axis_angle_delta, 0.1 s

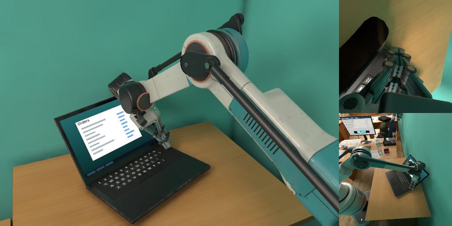R 558 -482 38, -55 -16 -82, -81 -15 57, 0. Camera 211 387 633, 32 -83 -46, -94 -35 -1

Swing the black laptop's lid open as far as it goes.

position: -0.1 0.0 -1.2; rotation: -0.26 0.90 0.35 3.8
